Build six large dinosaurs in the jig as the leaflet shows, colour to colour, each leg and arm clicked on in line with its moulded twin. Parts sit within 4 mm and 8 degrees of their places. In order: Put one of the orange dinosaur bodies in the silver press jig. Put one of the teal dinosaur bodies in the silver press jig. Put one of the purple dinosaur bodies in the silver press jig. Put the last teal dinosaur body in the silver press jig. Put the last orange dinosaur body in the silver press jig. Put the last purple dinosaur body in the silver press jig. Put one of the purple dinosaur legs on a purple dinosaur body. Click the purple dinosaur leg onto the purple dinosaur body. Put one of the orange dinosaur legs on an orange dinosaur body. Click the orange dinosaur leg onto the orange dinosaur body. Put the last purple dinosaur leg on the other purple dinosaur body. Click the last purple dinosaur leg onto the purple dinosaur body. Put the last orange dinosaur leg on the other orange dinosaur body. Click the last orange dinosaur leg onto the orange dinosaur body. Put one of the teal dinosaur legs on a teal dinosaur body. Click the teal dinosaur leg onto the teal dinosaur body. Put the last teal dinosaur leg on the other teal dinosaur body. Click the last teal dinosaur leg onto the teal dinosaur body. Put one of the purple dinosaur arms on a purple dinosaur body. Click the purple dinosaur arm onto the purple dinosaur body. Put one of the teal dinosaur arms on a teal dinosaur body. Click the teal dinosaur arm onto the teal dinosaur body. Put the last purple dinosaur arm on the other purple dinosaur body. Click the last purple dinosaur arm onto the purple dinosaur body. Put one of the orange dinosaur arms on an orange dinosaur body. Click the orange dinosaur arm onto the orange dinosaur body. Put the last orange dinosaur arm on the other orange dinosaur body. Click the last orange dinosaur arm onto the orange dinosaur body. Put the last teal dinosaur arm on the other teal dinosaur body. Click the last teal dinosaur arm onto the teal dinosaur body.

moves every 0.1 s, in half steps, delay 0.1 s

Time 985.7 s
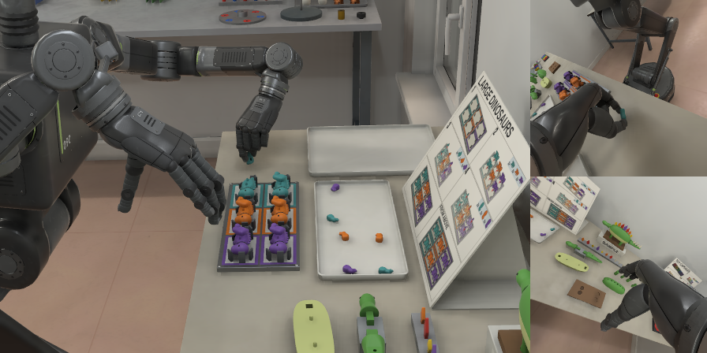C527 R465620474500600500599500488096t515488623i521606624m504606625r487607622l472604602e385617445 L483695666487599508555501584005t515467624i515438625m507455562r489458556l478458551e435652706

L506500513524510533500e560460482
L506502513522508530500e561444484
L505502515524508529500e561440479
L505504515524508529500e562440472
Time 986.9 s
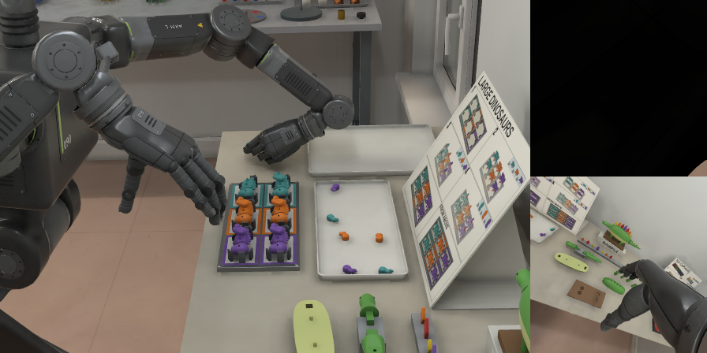C527 R466621473500600500599500488096t515488623i521606624m504606625r487607622l472604602e385617445 L485698678439554558569500573005t515467624i515438625m507455562r489458556l478458551e474630678

hold
hold
L499500503502500499500
hold
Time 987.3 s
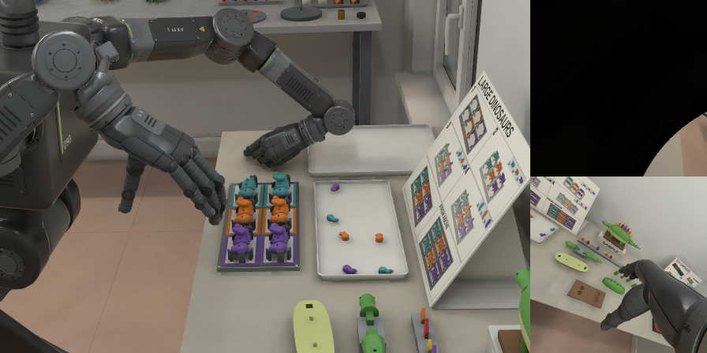C527 R465621473500600500599500488096t515488623i521606624m504606625r487607622l472604602e385617445 L485699678439555558569501572005t515467624i515438625m507455562r489458556l478458551e474630678

hold
Lt500493498i501507498
Lt500499500i500501500
Lt500501500i500499500
Lt500502500i500499500
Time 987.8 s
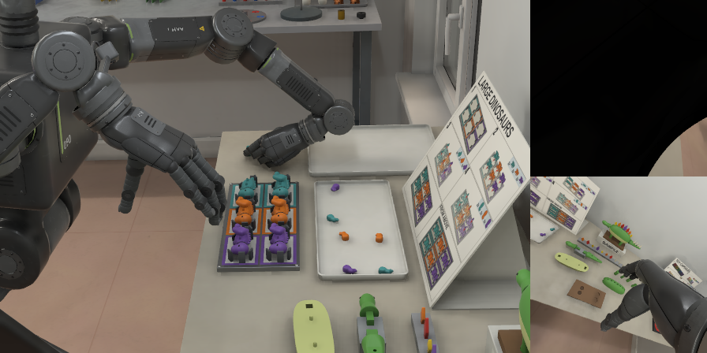C527 R465621473500600500599500488096t515488623i521606624m504606625r487607622l472604602e385617445 L485699678439555558569500572007t515468625i515437626m507455562r489458556l478458551e474630678

Lt500502500i500498500
Lt500502500i500498500
Lt500507500i500493500m500501503r500501502l500501502
Lt500512500i500488500m500501504r500501504l500501504
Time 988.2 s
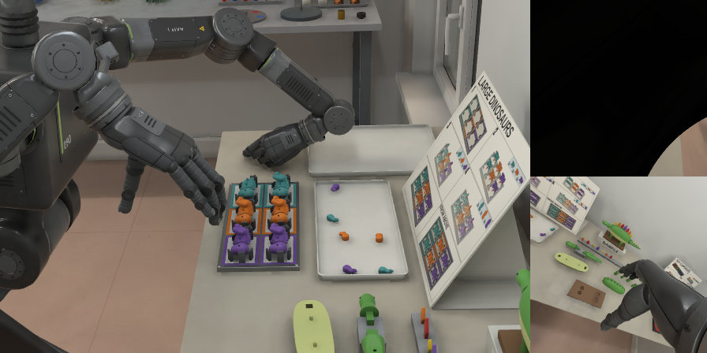C527 R465621473500600500599500488096t515488623i521606624m504606625r487607622l472604602e385617445 L485699678439555558569500572010t515470625i515435626m507455563r489458556l478458551e474630678

Lt500514500i500487500m499500507r501503505l501503506
Lm499500506r500501506l501502508
Lm500500506l500500507
Lm500500505r500499503l500499507
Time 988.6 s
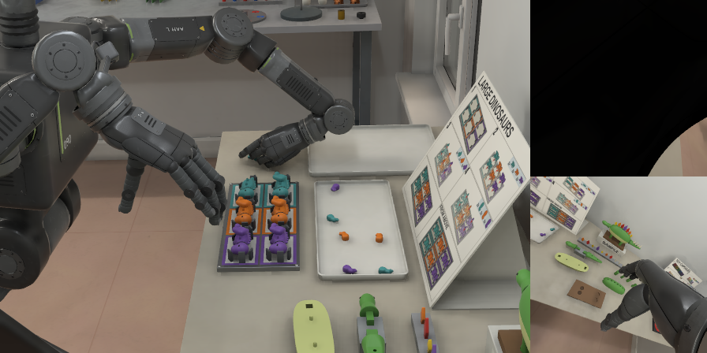C527 R465621473500600500599500488096t515488623i521606624m504606625r487607622l472604602e385617445 L485699678439555558569500573031t515485625i515421626m506456571r490460564l479462559e474630678

Lm500500503r500500502
Ll500499504
hold
L497500499l499500502
L497494499
L497480499500502500500l499499500
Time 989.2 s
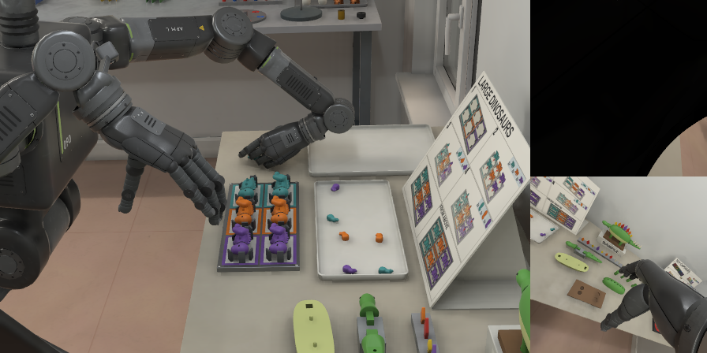C527 R465621473500600500599500488096t515488623i521606624m504606625r487607622l472604602e385617445 L485698678439555557569500573032t515486625i515421626m506456574r490460566l479461563e474630678

L498470501495498494500
L499472503483492481500l500499498
L498480505474486472500
L497484508468484464500l500500498
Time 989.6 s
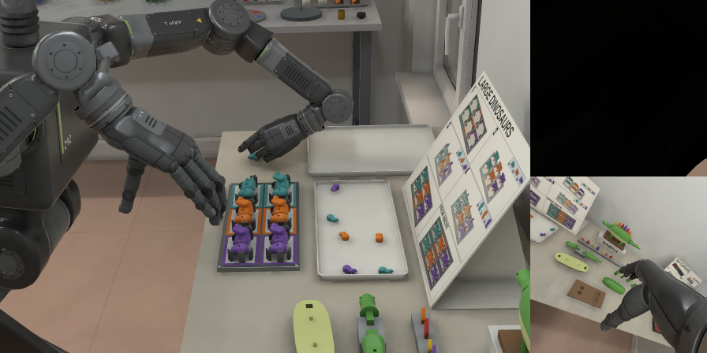C527 R466621473500600500599500488096t515488623i521606624m504606625r487607622l472604602e385617445 L485695678442561554567500574032t515486625i515421626m506456574r490460566l478460562e471625683

L495486509469482461500e436462573
L494486507468480459500
L494486505470482459500l501501499
L494488505471482456500
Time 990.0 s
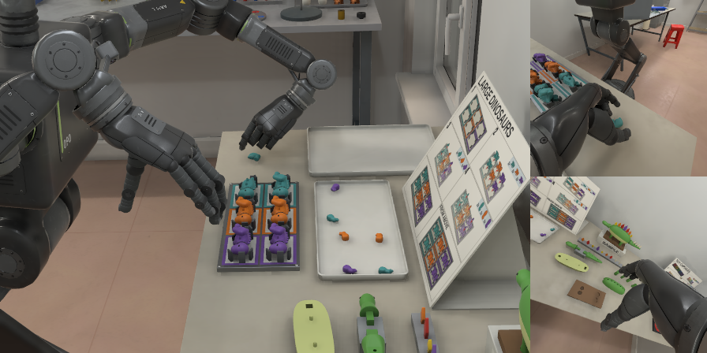C527 R465620474500600500599500488096t515488623i521606624m504606625r487607622l472604602e385616445 L485692678458586529556500583032t515486625i515421626m506456574r490460566l478460560e454617701

L494488507471482456500
L493490508474482457500
L494490505479476459500
L495494502484458464500
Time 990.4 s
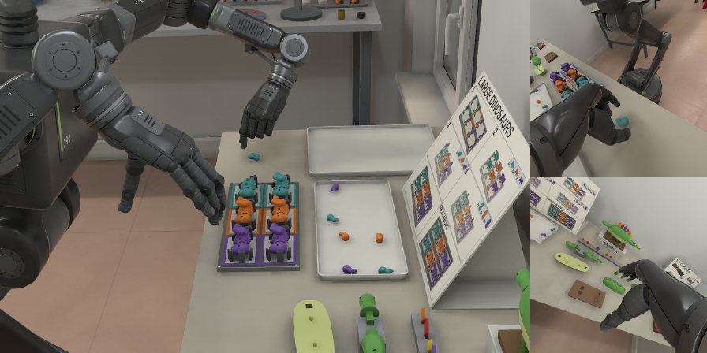C527 R465620474500600500599500488096t515488623i521606624m504606625r487607622l472604602e385616445 L484691679485598508546499589032t515486625i515421626m506456574r490460566l479461560e435618713

L496496502489436472500
L498498501496416486500
L499500498500404496500
L503500497500398500500e403524509
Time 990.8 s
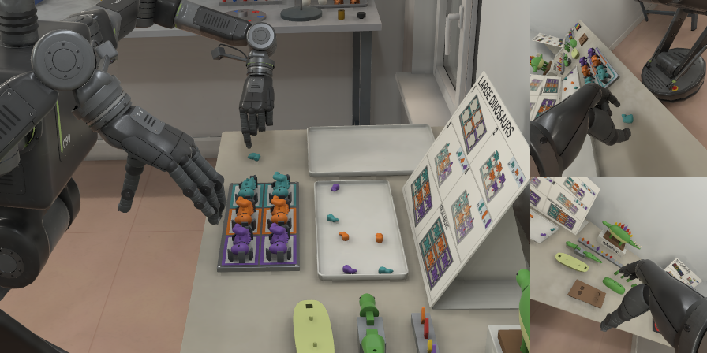C527 R465620474500600500599500488096t515488623i521606624m504606625r487607622l472604602e385616445 L484691679500600500507500600032t515486625i515421626m506456574r490460566l479461560e419621718

L503500497500398500500
L503500497499402498500
L503500497499410498500e438506499
L501502497500424500500
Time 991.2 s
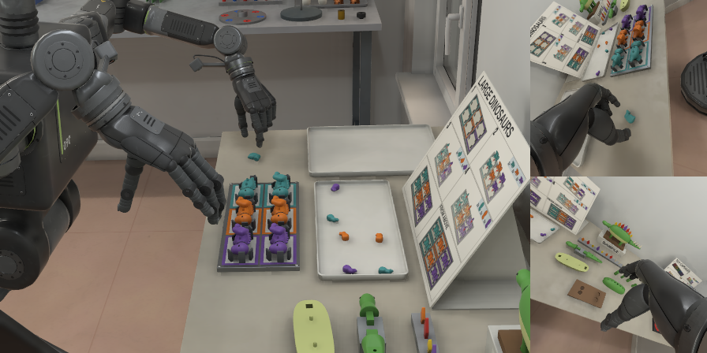C527 R465620474500600500599500488096t515488623i521606624m504606625r487607622l472604602e385617445 L485691678500600501435500576032t515486625i515421626m506456574r490460566l479461560e398624719

L503502497498440501500
L503502497499464498500
L502504499
hold
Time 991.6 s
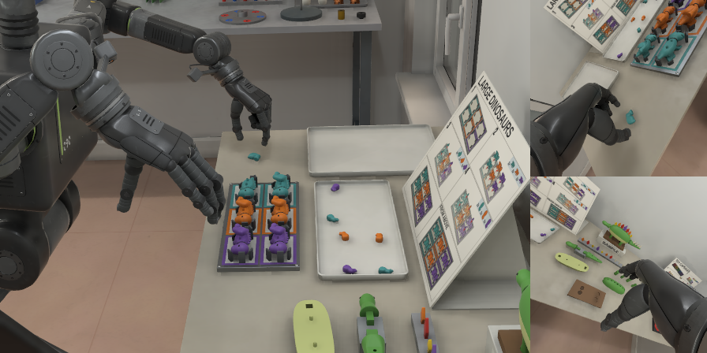C527 R465620474500600500599500488096t515488623i521606624m504606625r487607622l472604602e385617445 L485691678500600500413500549032t515486625i515421626m506456574r490460566l479461560e395624719

hold
L502502499
hold
hold
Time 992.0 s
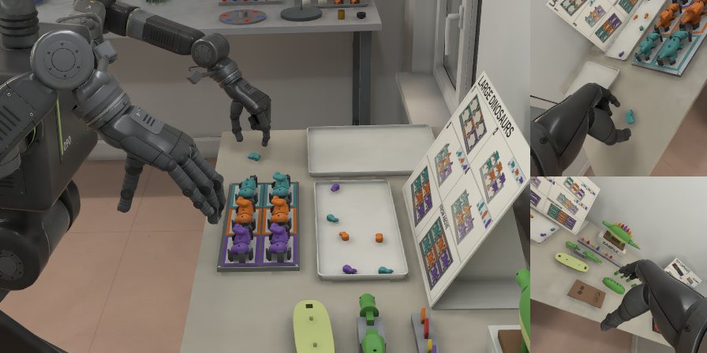C527 R465620474500600500599500488096t515488623i521606624m504606625r487607622l472604602e385617445 L485692678501600500412500548032t515486625i515421626m506456574r490460566l479461560e395624719

hold
L504512500498494501500
L509522500498488501500
L507518501501490502500
L504506500
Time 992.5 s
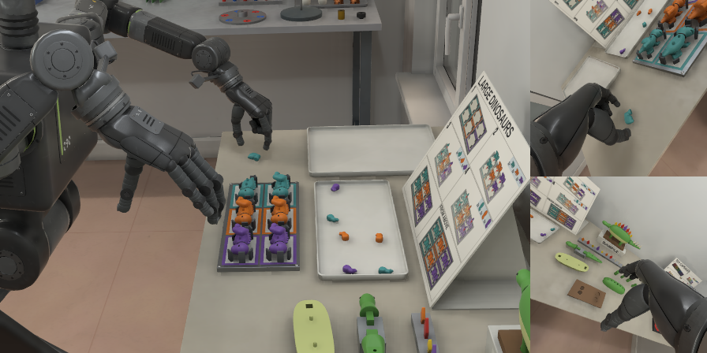C527 R465620474500600500599500488096t515488623i521606624m504606625r487607622l472604602e385617445 L486695678500600500410500543032t515486625i515421626m506456574r490460566l479461560e397624719

hold
hold
L501508497t500497500i500503500
L501516497t500495500i500505500
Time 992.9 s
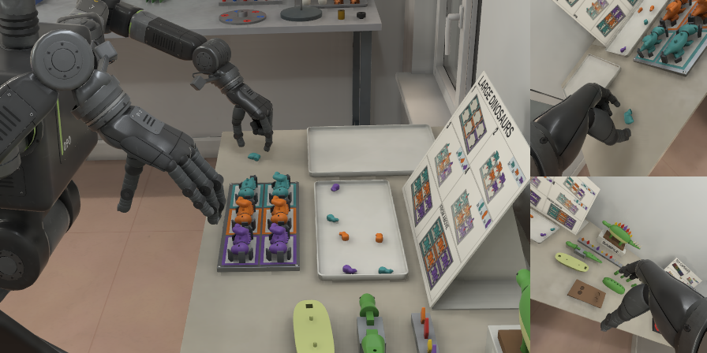C527 R465620474500600500599500488096t515488623i521606624m504606625r487607622l472604602e385617445 L486695678500600500410500543032t515485625i515421626m506456574r490460566l479461560e397624719

L502522499t500495500i500506500
L502522499t500495500i500506500
L502518499t500496500i500506500
L502510499t500496500i500506500
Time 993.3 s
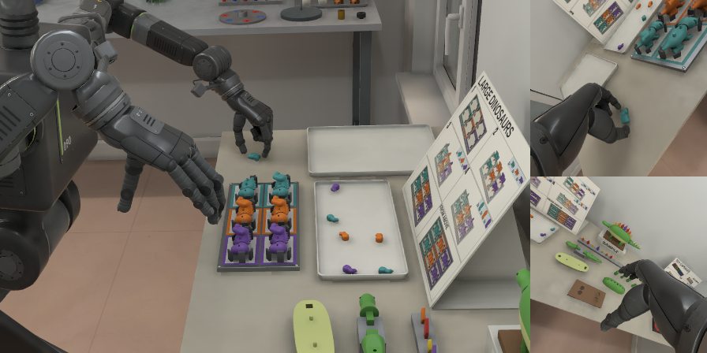C527 R465620474500600500599500488096t515488623i521606624m504606625r487607622l472604602e385617445 L486700678500600500410500543022t515479625i515429626m506456574r490460566l479461560e399623719

Lt500495500i500506500
Lt500495500i500506500
Lt500495500i500507500
Lt500495500i500507500
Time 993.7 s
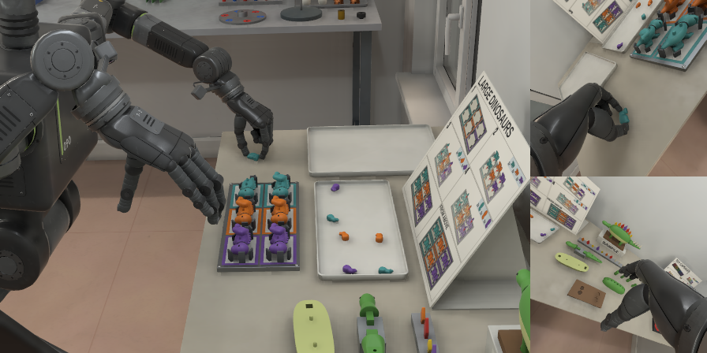C527 R465620474500600500599500488096t515488623i521606624m504606625r487607622l472604602e385617445 L486700677500600500410500543014t515474625i515435626m506456574r490460566l479461560e399623719

Lt500498499i500504499
Lt500497499i500505498m500500499r500500499l500500499
Lm500500498r500499498l500499498
Li500503499m500500497
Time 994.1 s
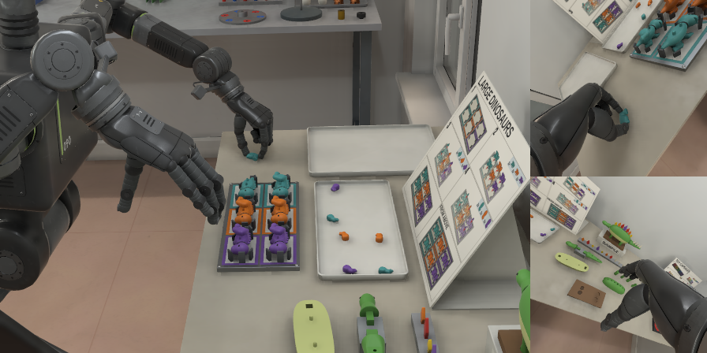C527 R465620474500600500599500488096t515488623i521606624m504606625r487607622l472604602e385617445 L486700678500600500410500543013t515474625i515437626m506456573r490460565l479461559e399623719

Lr500500498l500500498
L502498499
hold
L502494499
L503486501
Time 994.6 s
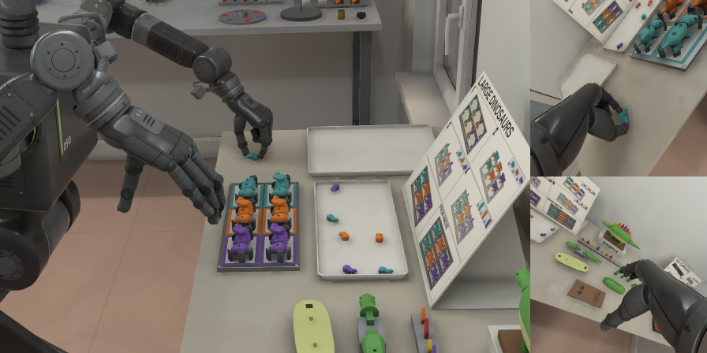C527 R465620474500600500599500488096t515488623i521606624m504606625r487607622l472604602e385617445 L486700677500600500410500543013t515474625i515437626m506456571r490460563l478461557e399623719

Re500498500 L502478499e487508499
L500474500
L500474500
L500484500
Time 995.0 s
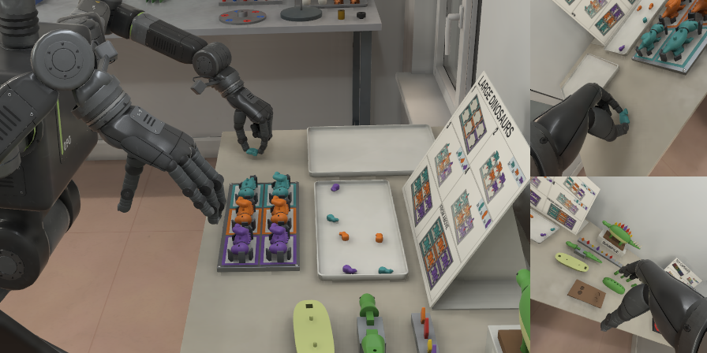C527 R465620474500600500599500488096t515488623i521606624m504606625r487607622l472604602e385617445 L486696678500600500410500543013t515474625i515437626m506456571r490460563l478461557e397624719

L502492499
hold
hold
hold
L502480499
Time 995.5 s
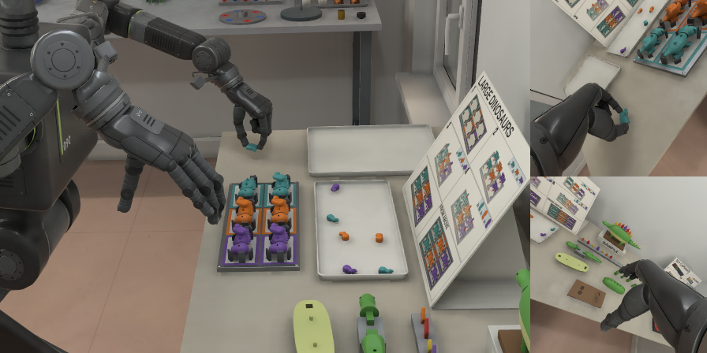C527 R465620474500600500599500488096t515488623i521606624m504606625r487607622l472604602e385617445 L486694678500600500410500543013t515474625i515437626m506456571r490460563l478461557e396624719

L503460497500506500500
L501452482500534500500
L498458466500568500500
L496474453502592499500
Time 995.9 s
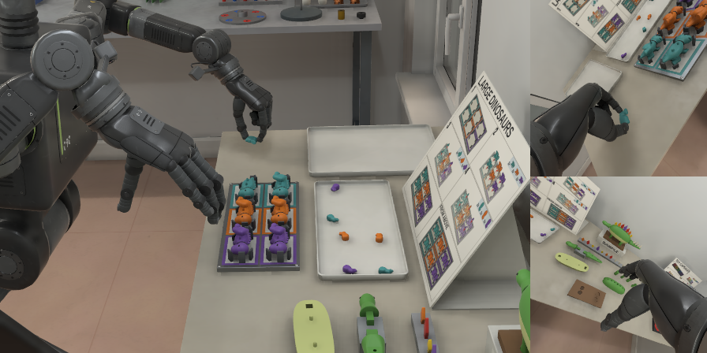C527 R465620474500600500599500488096t515488623i521606624m504606625r487607622l472604602e385617445 L485687675500600500417500556013t515474625i515437626m506456571r490460563l478461557e398624719

L498488446502604499500
L497498444500608500500
L497500444500608500500
L495502445500608500500e611480483
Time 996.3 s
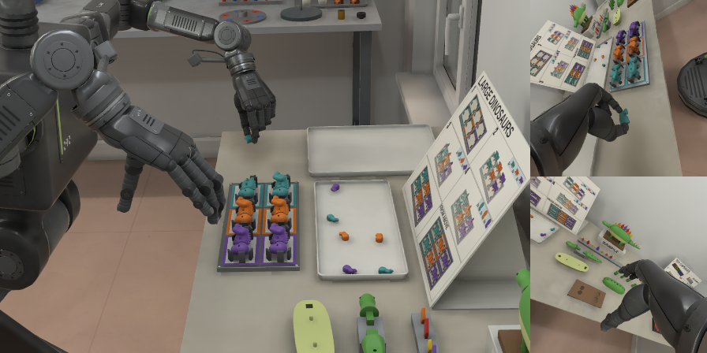C527 R465620474500600500599500488096t515488623i521606624m504606625r487607622l472604602e385617445 L484685665501600501474500597013t515474625i515437626m506456571r490460563l478461557e415622719

L495500445499610498500e617476473
L495498445499610498500e621476461
L495500445499608498500e618480451
L495500445499608498500e614482442
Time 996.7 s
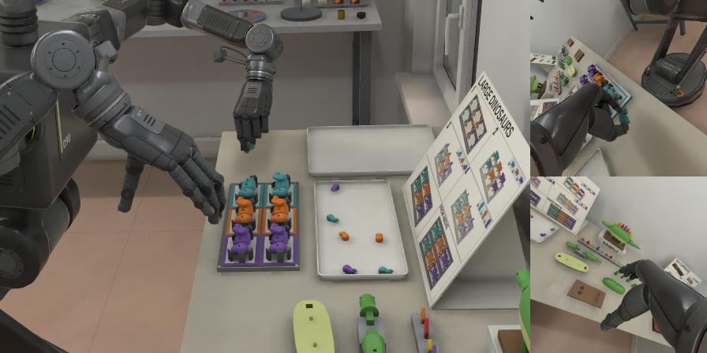C527 R465620474500600500599500488096t515488623i521606624m504606625r487607622l472604602e385616445 L483685655502600499540500592013t515474625i515437626m506456571r490460563l478461557e432618714

L495500445499608498500e605482437
L495500445499610498500e603486427
L496498447500606500500e590490427
L495496445498608501500e586490417
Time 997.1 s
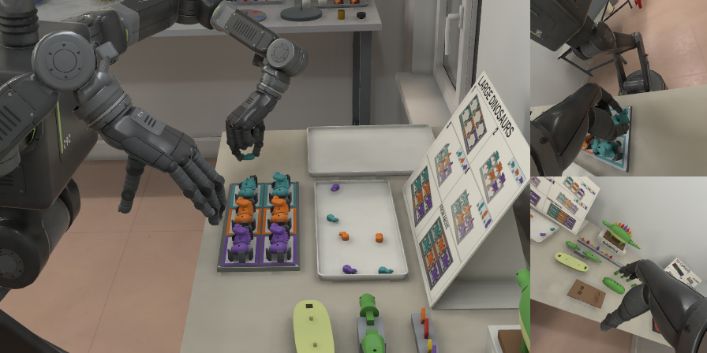C527 R465621474500600500599500488096t515488623i521606624m504606625r487607622l472604602e385617445 L482685643502600496596499530013t515474625i515437626m506456571r490460563l478461557e458614698

L494500448498604501500e575492418
L494504459498584501500e555496433
L498504470500560500500e536498453
L498504486500532500500
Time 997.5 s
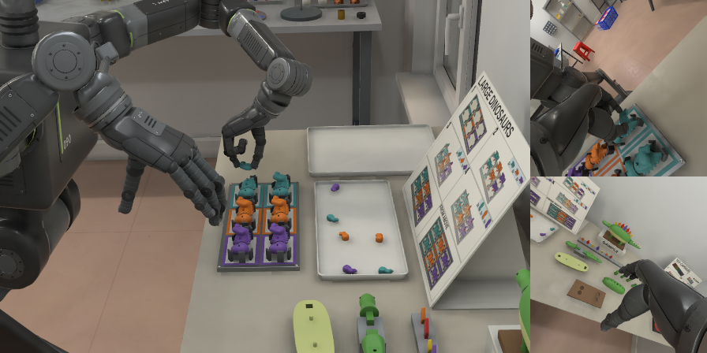C527 R465621473500600500599500488096t515488623i521606624m504606625r487607622l472604602e385617445 L481685633498600495594500465013t515474625i515437626m506456571r490460563l478461557e470613684

L498506496500512500500
hold
hold
hold
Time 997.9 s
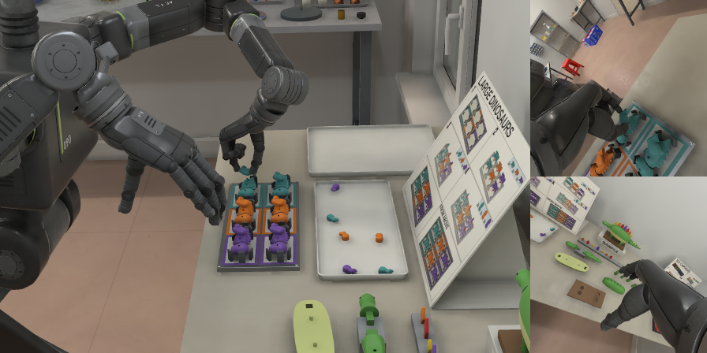C527 R465621473500600500599500488096t515488623i521606624m504606625r487607622l472604602e385617445 L481686632498600496590500456013t515474625i515437626m506456571r490460563l478461557e471614683

hold
hold
hold
L499498503
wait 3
L497504499502498499500
L497510499502494499500
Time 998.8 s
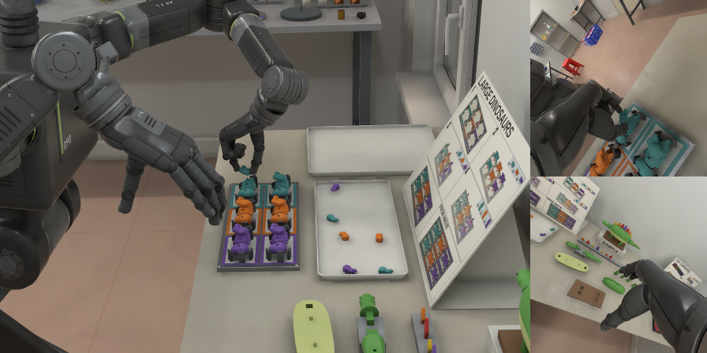C527 R465621473500600500599500488096t515488623i521606624m504606625r487607622l472604602e385617445 L481687632498600496590500457013t515474625i515437626m506456571r490460563l478461557e471614683

L497512499
L500512500
L498512501
L499510503
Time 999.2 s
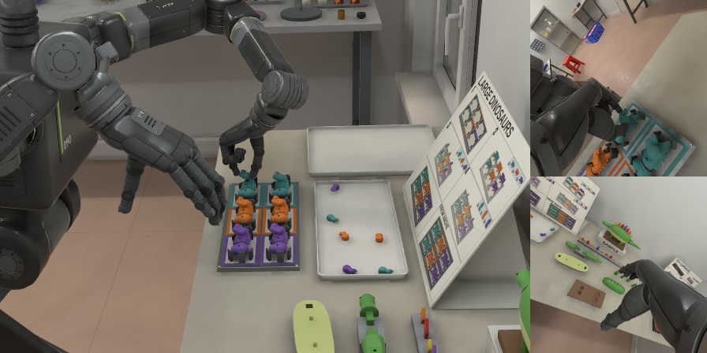C527 R465621473500600500599500488096t515488623i521606624m504606625r487607622l472604602e385617445 L481689631499600497591500459013t515474625i515437626m506456571r490460563l478461557e472615683

hold
L501502502
hold
hold
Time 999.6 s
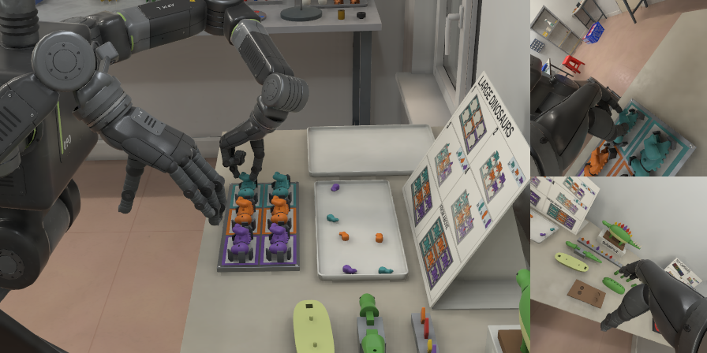C527 R465621473500600500599500488096t515488623i521606624m504606625r487607622l472604602e385617445 L481690631499600496591500459013t515474625i515437626m506456571r490460563l478461557e472615683

hold
Lt500498500i500501500
L498498501t499500500i500501500
Lt500501500i500499500
Lt500502500i500498500
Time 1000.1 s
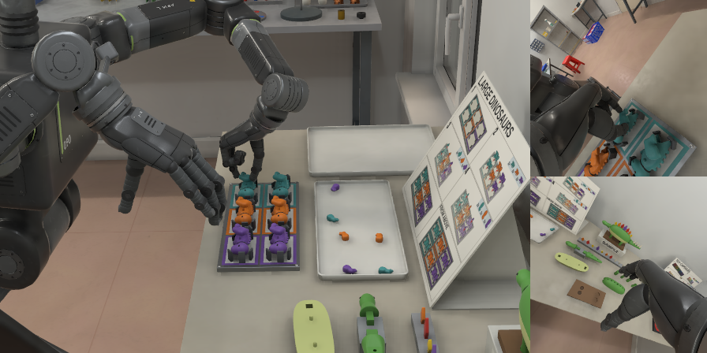C527 R465621473500600500599500488096t515488623i521606624m504606625r487607622l472604602e385617445 L481690631499600497591500459014t514475625i515436626m506456571r490460563l478461557e472615683

Lt501502500i500497500
Lt500503500i499497500
Lt500503500i499494500m500500501r500500501l500500501
Lt500501500i500495500m500500502r500500502l500500502
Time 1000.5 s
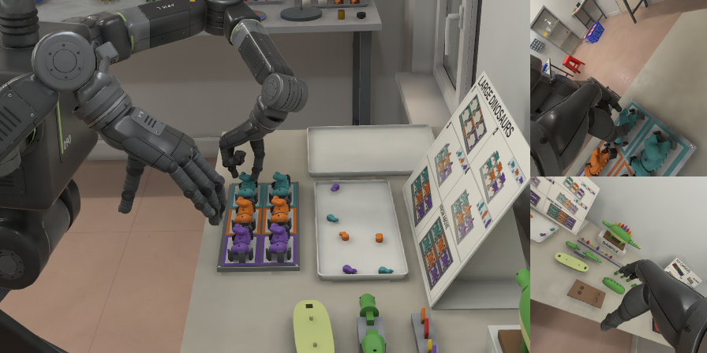C527 R465621473500600500599500488096t515488623i521606624m504606625r487607622l472604602e385617445 L481690631499600496591500459019t515478625i515433626m506456571r490460563l478461557e472615683

Lt500499500
Lm500500502r500500502
Ll501500501
hold
L501496502r500500501
L501492502
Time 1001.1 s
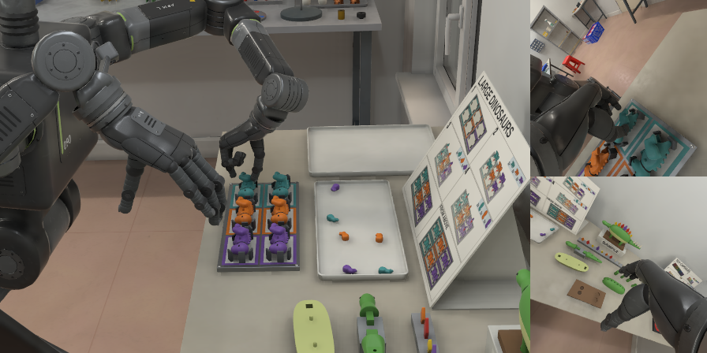C527 R465621473500600500599500488096t515488623i521606624m504606625r487607622l472604602e385617445 L481690631499600496591500459020t515477625i515429626m506456574r490460566l479461559e472615683

L495488504
L488484508
L483484510
L481490511
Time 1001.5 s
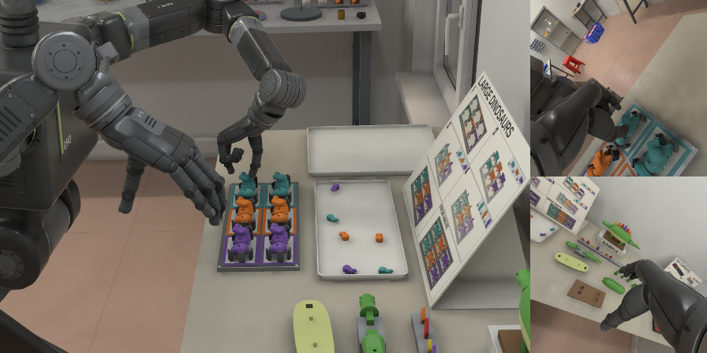C527 R465621473500600500599500488096t515488623i521606624m504606625r487607622l472604602e385617445 L479687632499600496591500459020t515477625i515429626m506456574r490460566l479461560e470614684

L482500508
L490510507
L497516503
L501522502e503504497
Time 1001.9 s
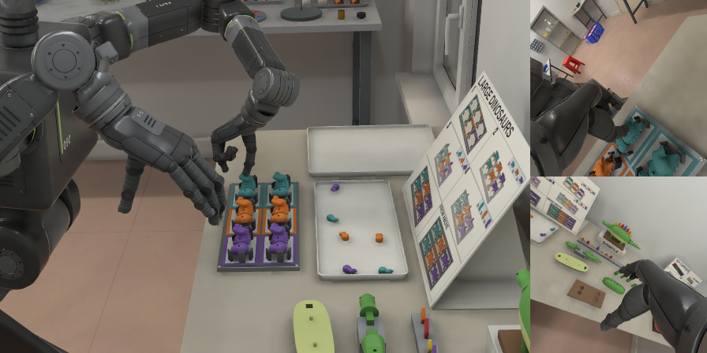C527 R465621473500600500599500488096t515488623i521606624m504606625r487607622l472604602e385617445 L477688633499600496591499459020t515477625i515429626m506456574r490460566l479461560e469615686

L498526501
hold
L497514503502500504500t500501500
L500498504
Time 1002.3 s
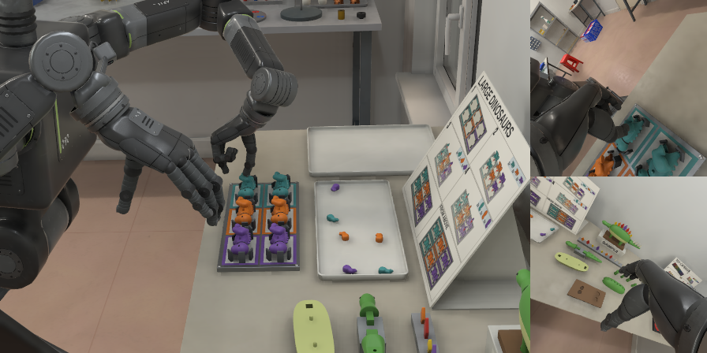C527 R465621473500600500599500488096t515488623i521606624m504606625r487607622l472604602e385616445 L477688633501600496591497459020t515477624i515429626m506456574r490460566l479461560e469614686

L500490504t500501500
L501490502
hold
hold
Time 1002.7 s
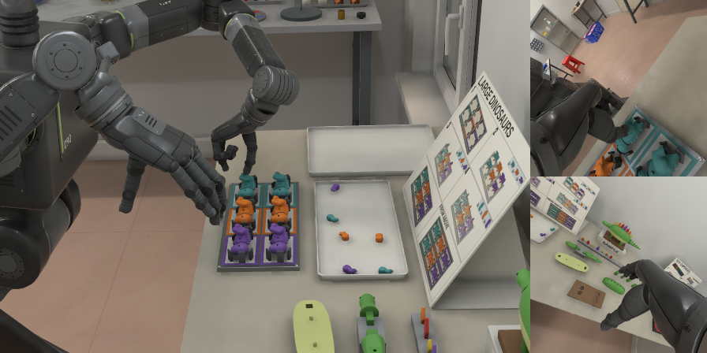C527 R465621473500600500599500488096t515488623i521606624m504606625r487607622l472604602e385616445 L477687633499600497591499459021t515478624i515429626m506456574r490460566l479461560e469614686

Lt500499500
L501496502500498500500t500502500i500497499
L507488501500484500500t500505500i500495499
L514480502500464500500i500495500
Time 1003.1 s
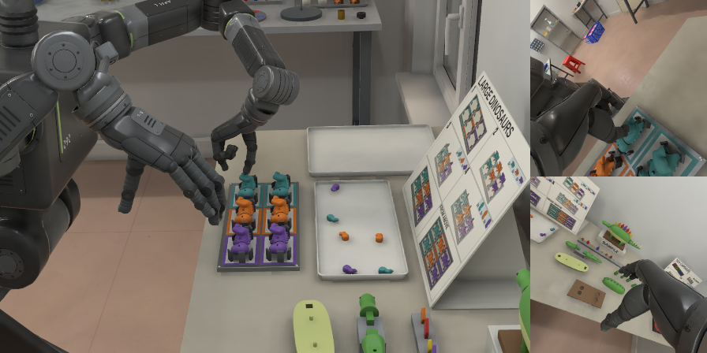C527 R465621473500600500599500488096t515488623i521606624m504606625r487607622l472604602e385616445 L477686633499600497593500463023t515480624i515427625m506456574r490460566l479461560e469614686

L528486503500432500500e479496527
L538494502500404500500e475500531
L546498504500388500500e464506542
L547498503500384500500e456508548
